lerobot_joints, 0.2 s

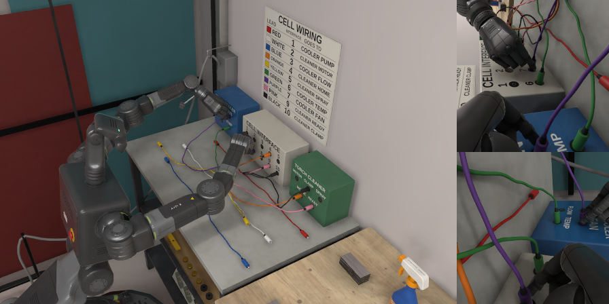R joints 103 0 -86 44 97 -40 -69, 744 106 58, 71 4 -70, -6 100 -1, 3, tips 18 35 124, 16 61 126, 7 45 63, -10 43 56, -22 42 51. L joints 110 39 -87 38 132 -67 -114, 743 326 118, 70 -4 -71, 6 100 0, 3, tips 17 -34 123, 16 -59 126, 7 -45 63, -10 -43 56, -22 -42 51. Torso joints 172. Base. Camera -131 -1243 1215, 40 70 -59, 87 -49 0
{"right_j1.pos": 103.5, "right_j2.pos": -0.2, "right_j3.pos": -86.1, "right_j4.pos": 43.5, "right_j5.pos": 97.0, "right_j6.pos": -39.6, "right_j7.pos": -69.1, "right_grip.pos": 3, "right_thumb_x.pos": 17.7, "right_thumb_y.pos": 35.2, "right_thumb_z.pos": 123.9, "right_index_x.pos": 15.8, "right_index_y.pos": 61.0, "right_index_z.pos": 126.3, "right_middle_x.pos": 6.5, "right_middle_y.pos": 44.8, "right_middle_z.pos": 62.7, "right_ring_x.pos": -9.9, "right_ring_y.pos": 43.2, "right_ring_z.pos": 55.8, "right_little_x.pos": -22.0, "right_little_y.pos": 42.3, "right_little_z.pos": 50.8, "left_j1.pos": 110.3, "left_j2.pos": 38.7, "left_j3.pos": -87.4, "left_j4.pos": 38.1, "left_j5.pos": 131.8, "left_j6.pos": -66.8, "left_j7.pos": -114.2, "left_grip.pos": 3, "left_thumb_x.pos": 17.5, "left_thumb_y.pos": -33.8, "left_thumb_z.pos": 123.4, "left_index_x.pos": 16.0, "left_index_y.pos": -59.1, "left_index_z.pos": 125.9, "left_middle_x.pos": 6.7, "left_middle_y.pos": -45.1, "left_middle_z.pos": 63.0, "left_ring_x.pos": -9.8, "left_ring_y.pos": -43.1, "left_ring_z.pos": 56.1, "left_little_x.pos": -21.8, "left_little_y.pos": -41.8, "left_little_z.pos": 51.0, "t1.pos": 172.0, "forward.pos": 0.0, "left.pos": 0.0, "turn_left.pos": 0.0}

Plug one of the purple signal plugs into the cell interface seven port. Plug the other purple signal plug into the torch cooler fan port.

{"right_j1.pos": 103.3, "right_j2.pos": -0.5, "right_j3.pos": -85.9, "right_j4.pos": 42.8, "right_j5.pos": 97.2, "right_j6.pos": -39.5, "right_j7.pos": -69.7, "right_grip.pos": 4, "right_thumb_x.pos": 16.5, "right_thumb_y.pos": 33.8, "right_thumb_z.pos": 123.9, "right_index_x.pos": 15.3, "right_index_y.pos": 61.9, "right_index_z.pos": 125.7, "right_middle_x.pos": 6.5, "right_middle_y.pos": 44.8, "right_middle_z.pos": 62.8, "right_ring_x.pos": -10.0, "right_ring_y.pos": 43.4, "right_ring_z.pos": 55.6, "right_little_x.pos": -21.7, "right_little_y.pos": 42.4, "right_little_z.pos": 50.9, "left_j1.pos": 110.2, "left_j2.pos": 38.4, "left_j3.pos": -87.3, "left_j4.pos": 37.6, "left_j5.pos": 131.8, "left_j6.pos": -66.8, "left_j7.pos": -114.4, "left_grip.pos": 5, "left_thumb_x.pos": 15.8, "left_thumb_y.pos": -32.9, "left_thumb_z.pos": 123.4, "left_index_x.pos": 15.0, "left_index_y.pos": -61.1, "left_index_z.pos": 125.9, "left_middle_x.pos": 6.7, "left_middle_y.pos": -45.0, "left_middle_z.pos": 63.1, "left_ring_x.pos": -10.1, "left_ring_y.pos": -43.4, "left_ring_z.pos": 55.7, "left_little_x.pos": -22.2, "left_little_y.pos": -41.7, "left_little_z.pos": 51.1, "t1.pos": 172.0, "forward.pos": 0.0, "left.pos": 0.0, "turn_left.pos": 0.0}
